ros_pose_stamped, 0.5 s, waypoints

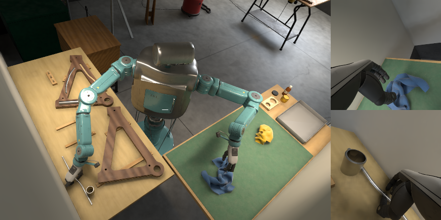R 684 -353 -5, 0 0 -100, 87 -50 0, 11, tips 17 28 106, 18 65 107, 6 43 74. L 477 434 170, 0 0 -100, -96 -27 0, 38, tips 16 -20 124, 21 -73 125, 4 -73 125. Base. Camera 1055 -3 1275, -61 4 -79, -15 97 16
right_pose: {position: {x: 0.6835, y: -0.3525, z: -0.0049}, orientation: {x: -0.865, y: -0.502, z: 0.001, w: 0.000}}
right_gripper: {position: 0.0108}
right_thumb: {thumb_x: 0.0168, thumb_y: 0.0282, thumb_z: 0.1059}
right_index: {index_x: 0.0177, index_y: 0.0648, index_z: 0.1069}
right_middle: {middle_x: 0.0064, middle_y: 0.0432, middle_z: 0.0743}
left_pose: {position: {x: 0.4771, y: 0.4343, z: 0.1701}, orientation: {x: -0.796, y: 0.606, z: -0.001, w: 0.000}}
left_gripper: {position: 0.0384}
left_thumb: {thumb_x: 0.0155, thumb_y: -0.0198, thumb_z: 0.1241}
left_index: {index_x: 0.0213, index_y: -0.0734, index_z: 0.1252}
left_middle: {middle_x: 0.0040, middle_y: -0.0731, middle_z: 0.1254}
base: {forward: 0.0000, left: 0.0000, turn_left: 0.000}

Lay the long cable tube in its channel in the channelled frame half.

right_pose: {position: {x: 0.6837, y: -0.3532, z: -0.0071}, orientation: {x: -0.865, y: -0.502, z: 0.001, w: -0.001}}
right_gripper: {position: 0.0042}
right_thumb: {thumb_x: 0.0179, thumb_y: 0.0323, thumb_z: 0.1063}
right_index: {index_x: 0.0178, index_y: 0.0605, index_z: 0.1077}
right_middle: {middle_x: 0.0061, middle_y: 0.0436, middle_z: 0.0738}
left_gripper: {position: 0.0383}
left_thumb: {thumb_x: 0.0154, thumb_y: -0.0200, thumb_z: 0.1241}
left_index: {index_x: 0.0213, index_y: -0.0733, index_z: 0.1252}
left_middle: {middle_x: 0.0040, middle_y: -0.0732, middle_z: 0.1247}
